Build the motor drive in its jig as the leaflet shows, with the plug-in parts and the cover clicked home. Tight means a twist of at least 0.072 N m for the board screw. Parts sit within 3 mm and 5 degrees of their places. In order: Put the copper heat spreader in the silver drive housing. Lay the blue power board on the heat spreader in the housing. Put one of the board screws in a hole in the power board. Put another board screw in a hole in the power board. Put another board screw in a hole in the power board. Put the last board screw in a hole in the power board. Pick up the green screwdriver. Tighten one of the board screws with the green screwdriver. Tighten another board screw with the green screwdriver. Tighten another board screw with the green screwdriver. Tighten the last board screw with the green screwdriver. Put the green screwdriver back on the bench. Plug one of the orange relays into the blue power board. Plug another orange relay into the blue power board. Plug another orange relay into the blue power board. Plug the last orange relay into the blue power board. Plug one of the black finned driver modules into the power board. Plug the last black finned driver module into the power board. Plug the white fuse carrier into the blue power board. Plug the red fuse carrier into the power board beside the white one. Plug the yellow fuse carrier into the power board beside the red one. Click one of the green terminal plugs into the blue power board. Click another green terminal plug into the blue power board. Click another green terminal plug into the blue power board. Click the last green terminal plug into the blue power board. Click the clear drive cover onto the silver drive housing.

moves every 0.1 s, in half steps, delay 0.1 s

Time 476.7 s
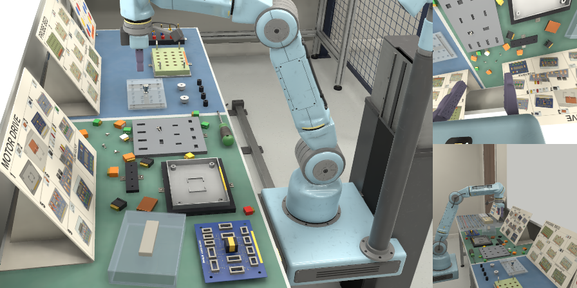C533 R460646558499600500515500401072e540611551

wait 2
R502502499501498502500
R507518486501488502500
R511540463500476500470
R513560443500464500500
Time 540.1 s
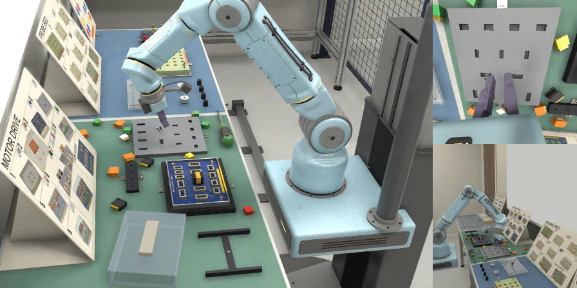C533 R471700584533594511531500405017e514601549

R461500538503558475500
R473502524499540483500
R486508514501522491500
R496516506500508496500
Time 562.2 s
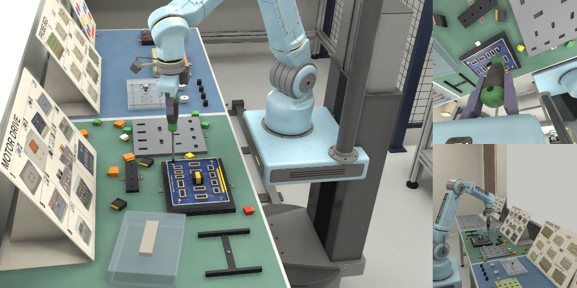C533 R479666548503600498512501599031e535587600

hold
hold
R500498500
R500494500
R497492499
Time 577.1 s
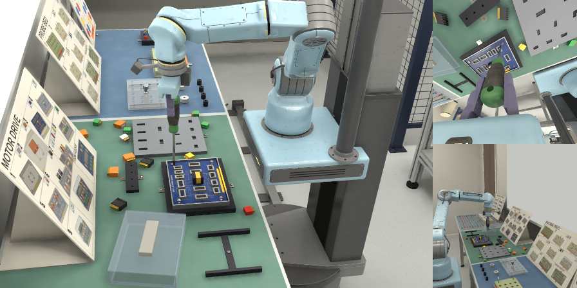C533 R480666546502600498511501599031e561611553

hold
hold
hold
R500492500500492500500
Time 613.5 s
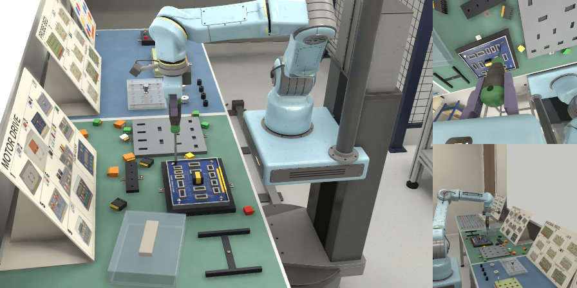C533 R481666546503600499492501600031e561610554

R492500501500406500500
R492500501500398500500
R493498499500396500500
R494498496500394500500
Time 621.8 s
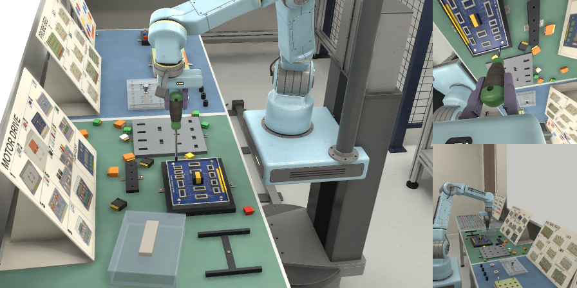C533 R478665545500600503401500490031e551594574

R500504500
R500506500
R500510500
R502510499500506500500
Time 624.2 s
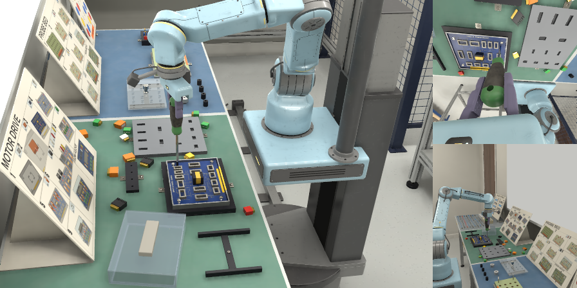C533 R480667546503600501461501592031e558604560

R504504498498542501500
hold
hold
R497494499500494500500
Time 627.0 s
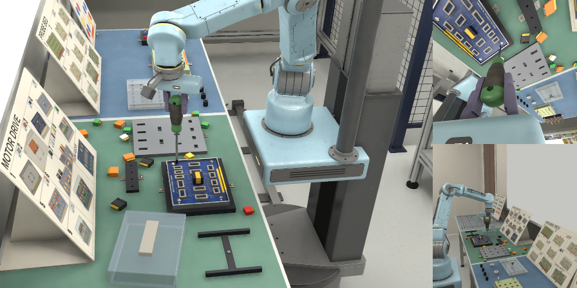C533 R478667546501600503404500526031e552597570

hold
R504504500500530500500
R504504500500560500500
R506504500499568498500e517522467
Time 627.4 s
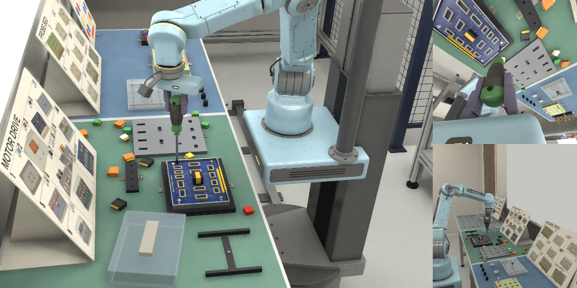C533 R478667546501600503406500535031e553597569

R504504500499564498500
R504504500500542500500
hold
hold
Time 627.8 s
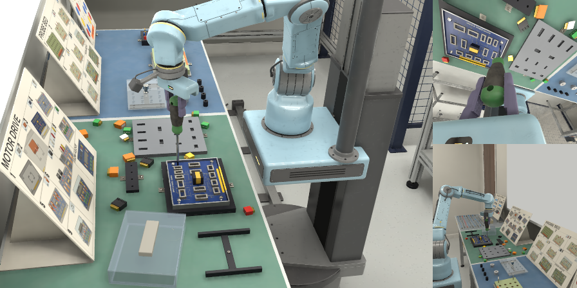C533 R479667546503600502429501571031e556601564

hold
R499496498
R499490498
hold
hold
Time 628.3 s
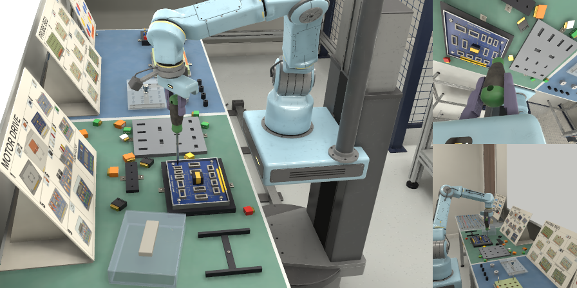C533 R479666546503600502430501571031e556601564

R500502500
R500506500
R500508500
R500508500
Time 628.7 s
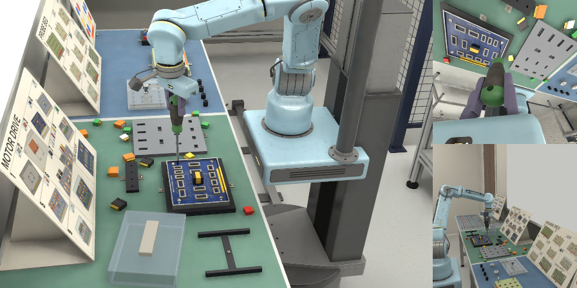C533 R479667546503600502430501571031e556601564

hold
hold
R504504500500530500500
R507504501500558500500
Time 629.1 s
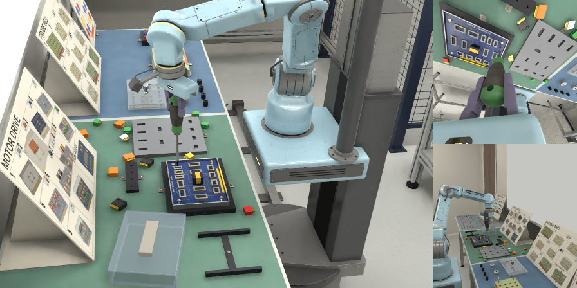C533 R479667546503600501432501574031e556601564

R506504500500568500500
R506504498500566500500
R504504498501540502500
R502504499499514503500
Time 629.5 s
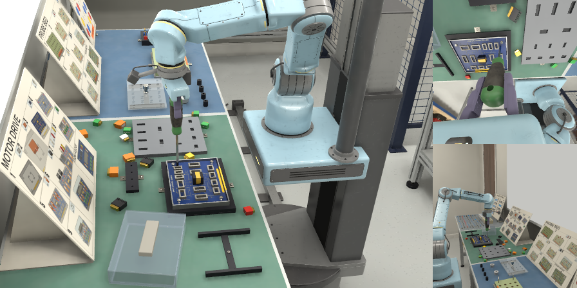C533 R481667546504600500472501596031e559606558

hold
hold
R501504497500530500500
R503504497500558500500
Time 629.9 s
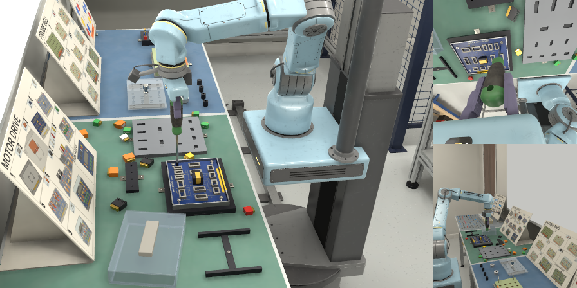C533 R481667546503600499477501597031e559606557

R504504494501568502500
R505504496501564502500e515556448
R503504497501542502500
R500504496
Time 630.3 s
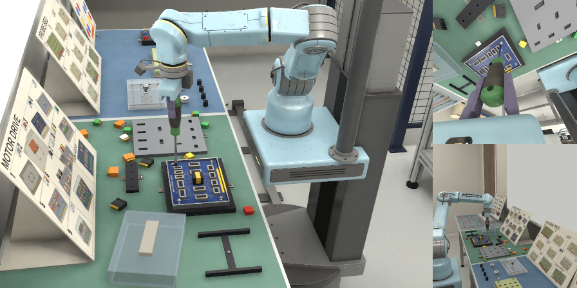C533 R482667546503600498524501597031e562614549

hold
R499504498498502501500
hold
R499496498e502508495
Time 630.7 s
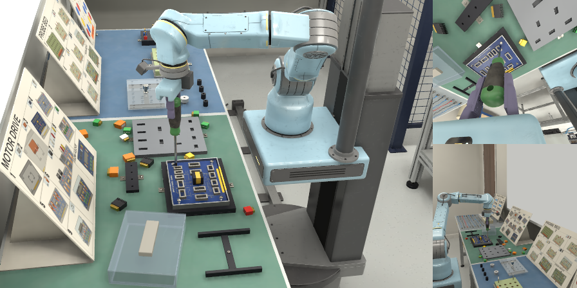C533 R482667546503600498527501596031e562616548

R499490498e503510492
Re501510491
hold
R499504498
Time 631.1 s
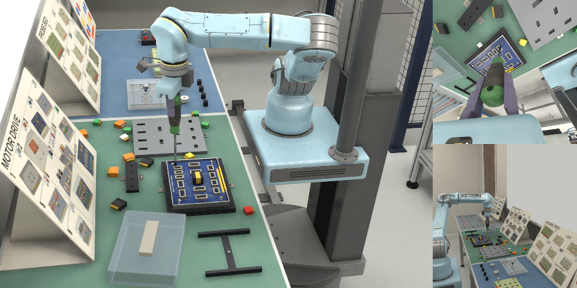C533 R482666546502600498527501596031e562618546

R500506500
R500508500
R500508500
hold
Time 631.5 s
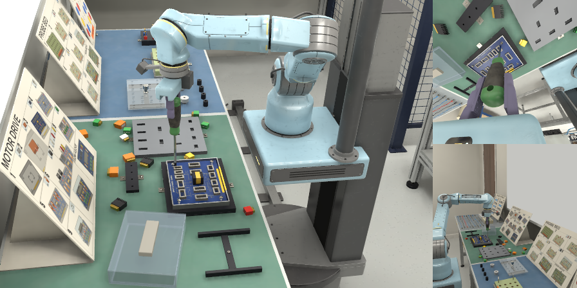C533 R482667546502600498527501596031e562619545

hold
hold
R500494500500492500500
R498486501500484500500
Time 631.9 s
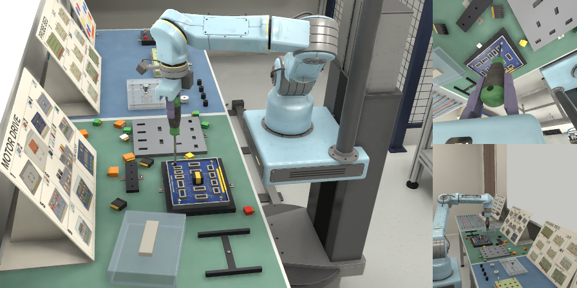C533 R482667546503600498526501597031e562619545

R499488503498472501500
R497496503498456501500
R494500502500430500500
R491498504500406500500
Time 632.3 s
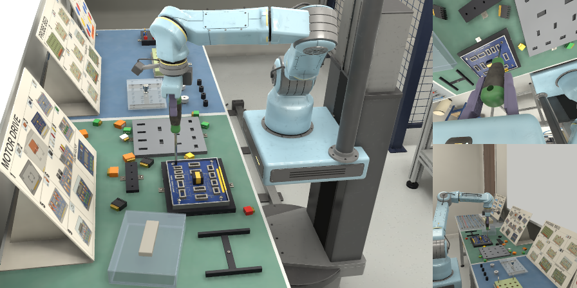C533 R481666546503600499498501600031e562614549

R490498502500396500500
R491498499500396500500
R492498497500396500500
R492498497500396500500
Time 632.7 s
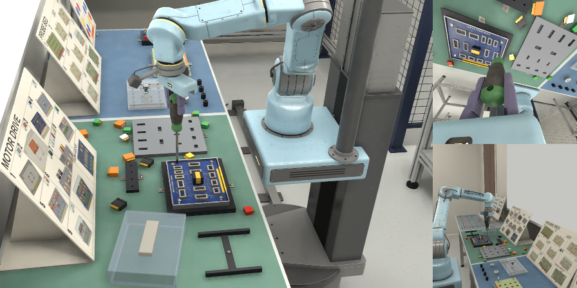C533 R479666546503600501435501576031e558604560

R491500495500396500500
R493500494500398500500
R495498493499396498500e481480534
R497498493499396498500
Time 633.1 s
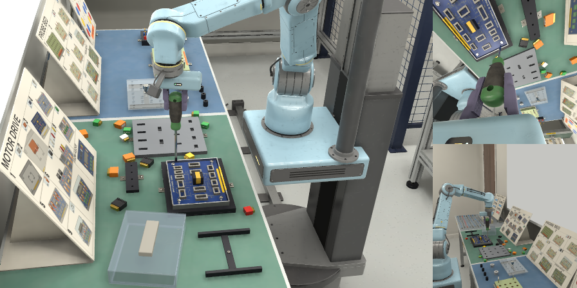C533 R477666545500600503400500498031e553597569

R498500490500394500500
R501500491500396500500
R502500490500396500500
R505500491500398500500
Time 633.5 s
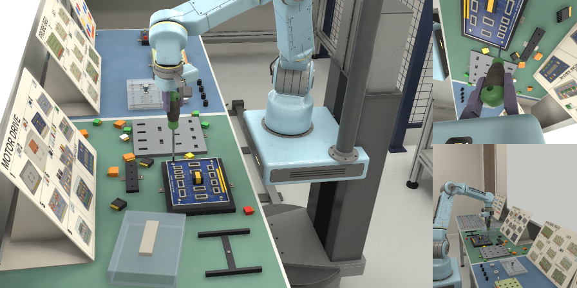C533 R477666543498600502432500426031e549593577

R506498493500418500500
R505498496500442500500
R501500497500468500500
R500502500
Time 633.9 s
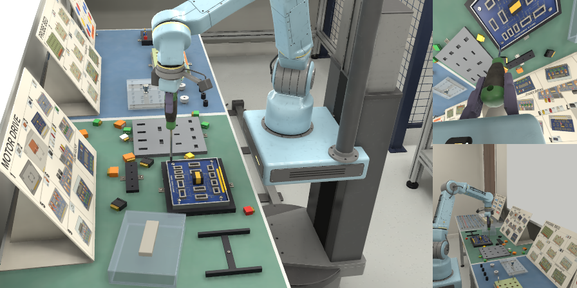C533 R478665542497600501481500402031e546591582

R500506500
R500508500
R500508500
R500508500500504500500
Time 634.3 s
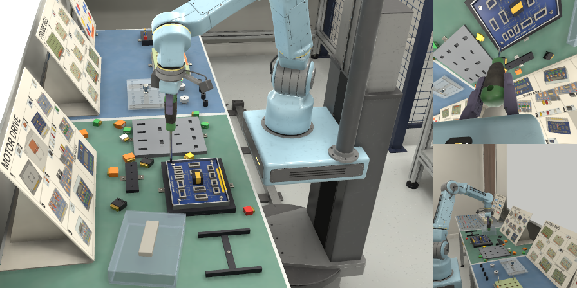C533 R478667542497600501483500401031e546591582

R499506503500528500500e507506486
R497504503500556500500
R498504505502566499500
R498504505502566499500
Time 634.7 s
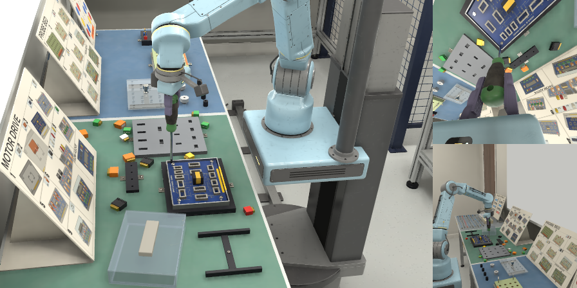C533 R477667542497600502457500410031e547592580

R499504503500542500500
hold
hold
R499504503499530498500
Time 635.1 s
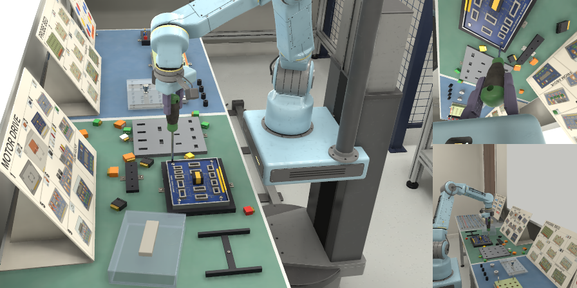C533 R477667543497600502437500423031e548593577

R500504504499560498500
R500504506500570500500
R502504506500564500500e513514475
R502504504499540498500
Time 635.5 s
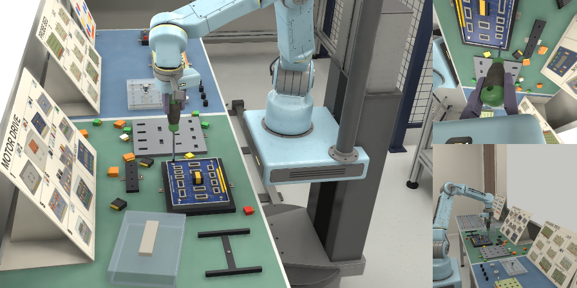C533 R477667544498600503414500449031e550594575

hold
hold
hold
R503504501501530497500
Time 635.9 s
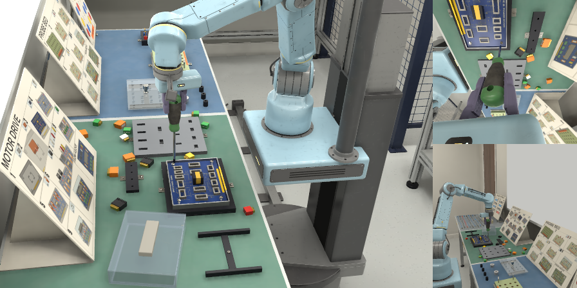C533 R477667544499600503406500465031e551596573

R504504505499560498500
R504504505500570500500
R504504505500564500500
R503504501500540500500
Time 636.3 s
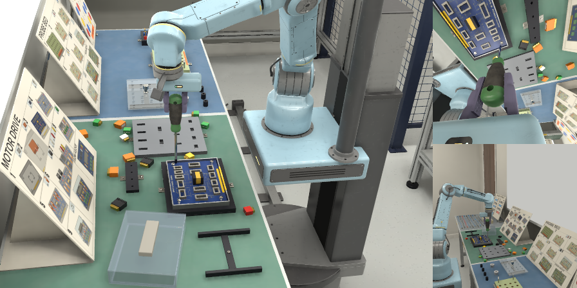C533 R478667545500600503400500505031e553598569

R500504500500514500500
R500504500
hold
R502504499500506500500
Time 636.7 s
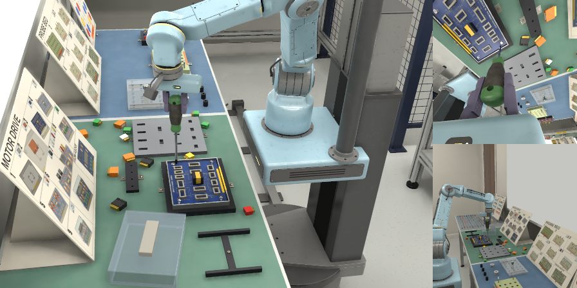C533 R478667546501600503401500516031e553599568

R503504501500530500500
R505504502500554500500
R505504502500568500500
R505504502497566499500
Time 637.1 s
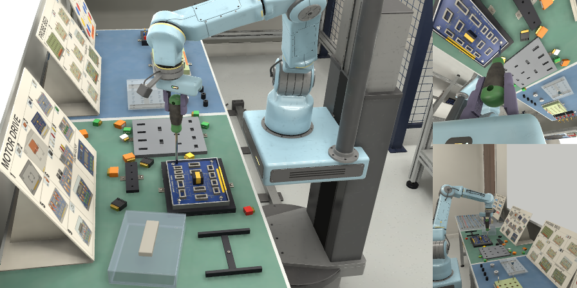C533 R478667546501600503410500543031e555600565

R504504500497540499500
hold
R501504497500502500500
hold
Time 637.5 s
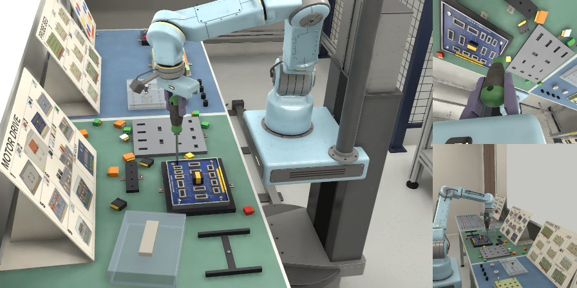C533 R479667547502600502423500563031e556603562

R502504499500506500500
R503504501498530501500e509514481
R504504500498554501500
R506504498500566500500
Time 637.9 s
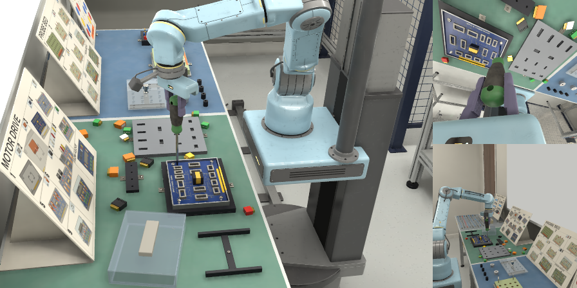C533 R479667547502600501429501571031e557604560

R506504498500564500500
R504504498500542500500
hold
hold
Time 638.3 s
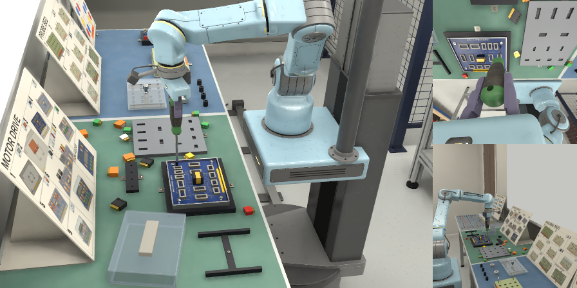C533 R480667546503600500464501593031e559609554

R500494500500494500500
R500486500500486500500
R498488501498470501500
R496496500500454500500
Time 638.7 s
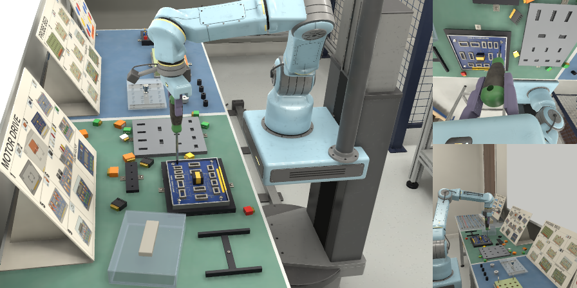C533 R480666546503600501460501592031e559608556

R493498499500428500500
R492498497500404500500
R492498497500396500500
R492500492499394498500
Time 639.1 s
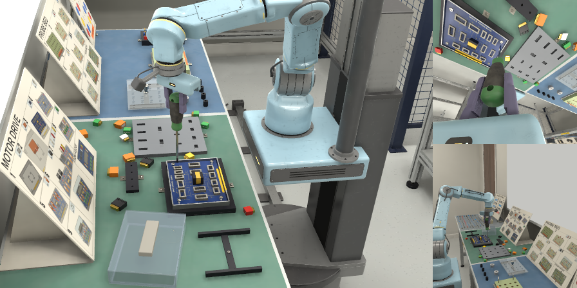C533 R479665546502600502413500550031e556602563

R494500492499394498500
R495498493500396500500
R497498493500416500500
R500500494500440500500
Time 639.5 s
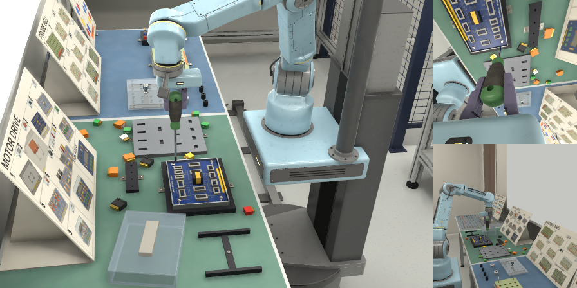C533 R477665545499600503403500475031e551596572

R498500496500468500500
R500502500
R500504500
R500506500
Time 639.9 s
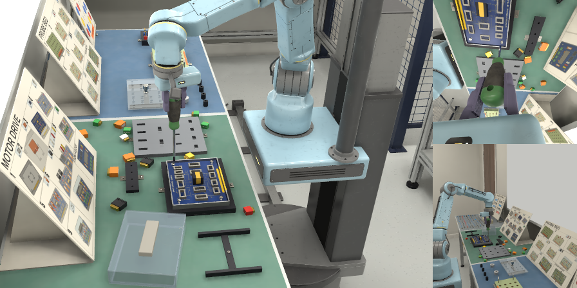C533 R477666544499600503410500455031e550594575

R500508500
R501510502500504500500
R502506504500528500500e508508484
R502504506500556500500
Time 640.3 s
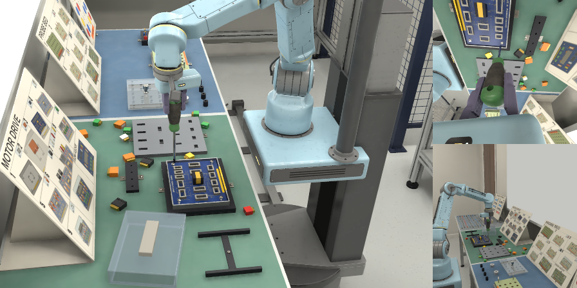C533 R477667544499600503409500459031e550595574

R502504504500566500500
R502504506499564498500
R503504503499542498500
hold
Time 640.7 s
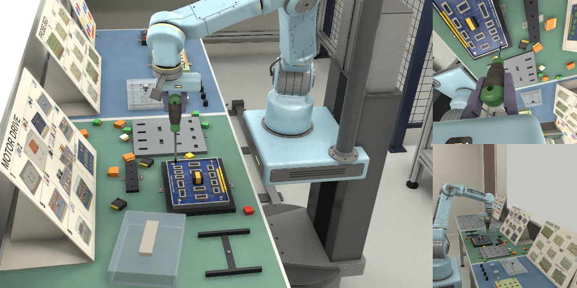C533 R477667546500600503400500503031e552597569

hold
hold
R502498499
R502492499
R500490500
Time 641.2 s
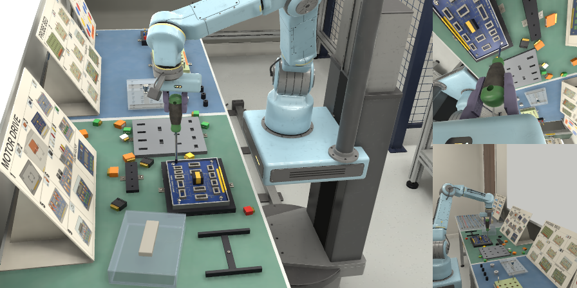C533 R478667545501600503400501506031e553598569

R500496500
R499502498
R500506500
R500508500
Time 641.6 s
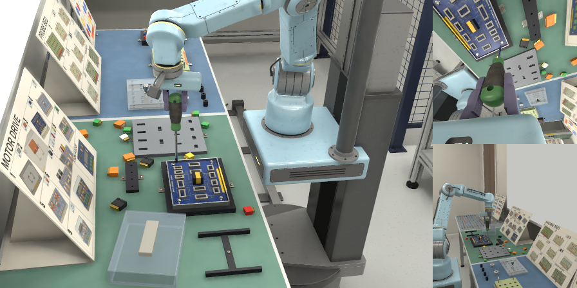C533 R477667545501600503400501506031e553597569

R500508500
hold
hold
R503504503501530502500
R506504504501558502500
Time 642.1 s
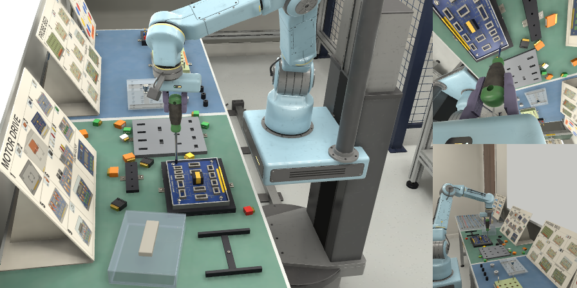C533 R477667545501600503400501506031e552598569

R506504504500568500500
R505504502499564498500
R503504501500542500500
R502504499500514500500
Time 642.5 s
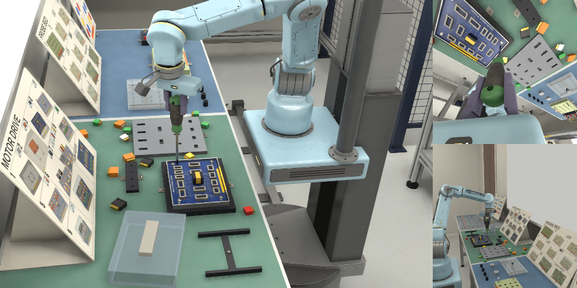C533 R478667546502600502411500545031e555601564

hold
hold
R504504498500530500500e509516481
R506504500500558500500
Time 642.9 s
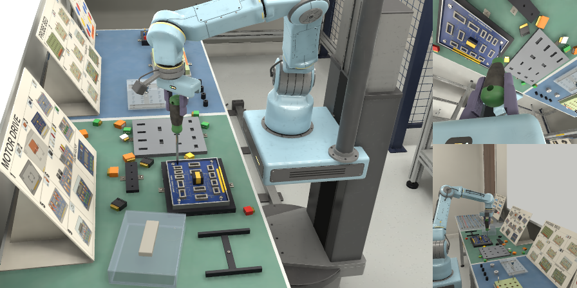C533 R479667546502600502417500555031e556601564

R506504500500568500500
R504504500498566501500
R504504498498542501500
R502504499
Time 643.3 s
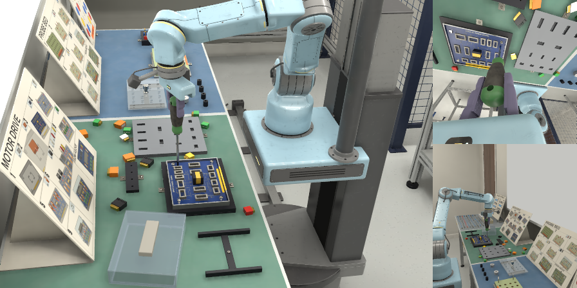C533 R480667547503600501450501586031e559606557

hold
hold
R502504499500530500500
R506504498500560500500
